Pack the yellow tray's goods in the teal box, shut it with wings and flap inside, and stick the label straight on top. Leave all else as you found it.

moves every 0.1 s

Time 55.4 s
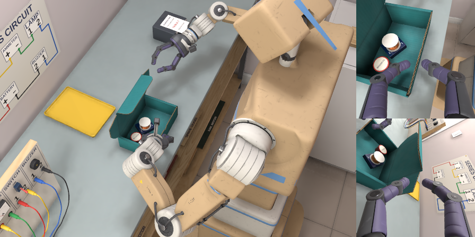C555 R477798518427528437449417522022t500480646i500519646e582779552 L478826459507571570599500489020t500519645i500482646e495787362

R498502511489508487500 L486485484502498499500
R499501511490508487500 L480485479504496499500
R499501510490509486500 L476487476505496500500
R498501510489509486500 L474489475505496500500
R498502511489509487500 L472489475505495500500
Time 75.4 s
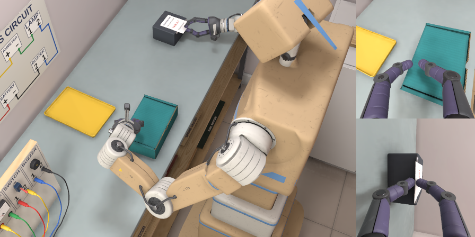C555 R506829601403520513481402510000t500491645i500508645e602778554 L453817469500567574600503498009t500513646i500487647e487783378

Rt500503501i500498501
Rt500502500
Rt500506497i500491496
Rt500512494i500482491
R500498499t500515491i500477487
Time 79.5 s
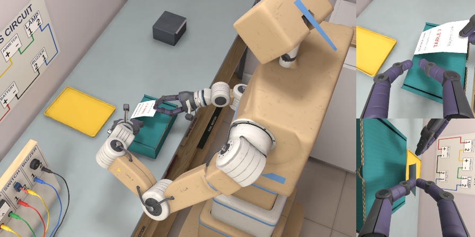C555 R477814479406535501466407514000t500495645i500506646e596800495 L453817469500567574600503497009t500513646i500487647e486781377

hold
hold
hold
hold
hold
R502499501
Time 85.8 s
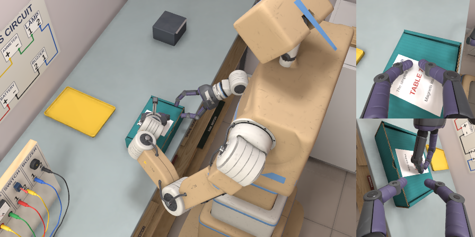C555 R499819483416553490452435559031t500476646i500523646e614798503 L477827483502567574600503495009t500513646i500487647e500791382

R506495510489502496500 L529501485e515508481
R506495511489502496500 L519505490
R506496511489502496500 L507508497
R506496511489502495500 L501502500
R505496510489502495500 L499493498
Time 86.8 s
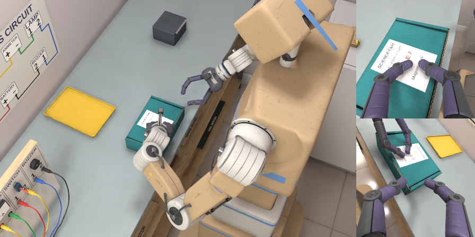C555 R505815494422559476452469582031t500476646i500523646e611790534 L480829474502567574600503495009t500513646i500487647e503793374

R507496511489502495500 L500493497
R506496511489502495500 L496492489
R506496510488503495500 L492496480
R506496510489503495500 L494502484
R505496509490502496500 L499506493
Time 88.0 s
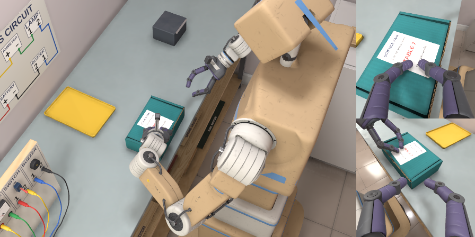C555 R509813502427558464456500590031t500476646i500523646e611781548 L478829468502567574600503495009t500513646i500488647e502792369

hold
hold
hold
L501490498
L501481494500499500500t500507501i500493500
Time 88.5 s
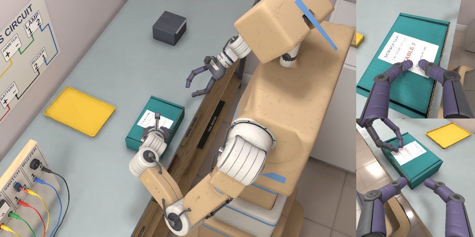C555 R509813502427558464456500590031t500476646i500523646e611781548 L478828468502567574600502495009t500513646i500487647e502792369

L502477479502494500500t500511500i500489500
L505479462504488500500i500491500
L507481453505486499500
L507482451505485499500t500501500
L506483451505485499500
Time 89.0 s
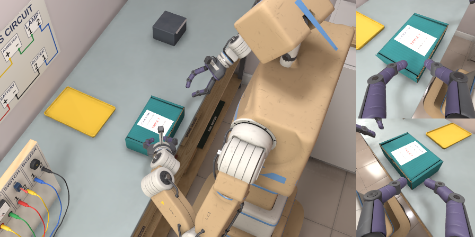C555 R509813502427558464456500590031t500476646i500523646e611781548 L480816446485562577598501518030t500524646i500477647e512791350

L506484455505486500500
L504489473503492500500
L502495490
L500499499501499500500
hold
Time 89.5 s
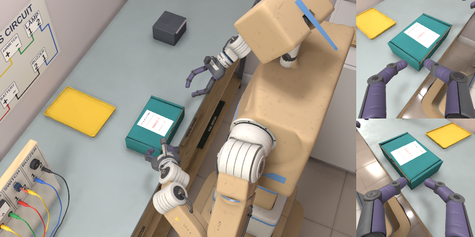C555 R509813502427558464456500590031t500476646i500523646e611781548 L480813437477559577596500528030t500523646i500477647e522787337

hold
hold
hold
hold
L501500500
hold
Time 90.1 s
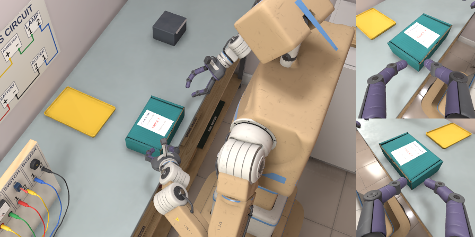C555 R509813502427558464456500590031t500476646i500523646e611781548 L480813437477559578596500528030t500523646i500477647e523787337

L501499499
hold
hold
hold
hold
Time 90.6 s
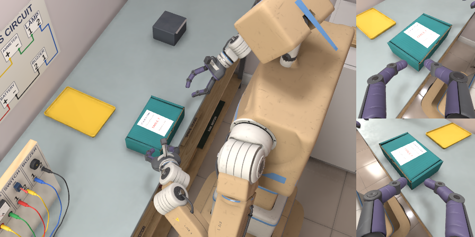C555 R509813502427558464456500590031t500476646i500523646e611781548 L480813437477559578596500528030t500523646i500477647e523787337

hold
hold
hold
hold
hold
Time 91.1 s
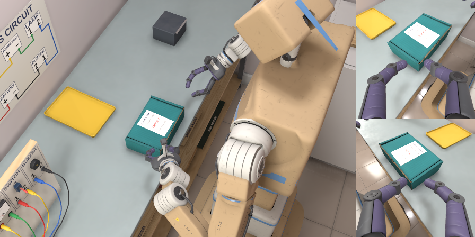C555 R509813502427558464456500590031t500476646i500523646e611781548 L480813437477559578596500528030t500523646i500477647e523787337

done
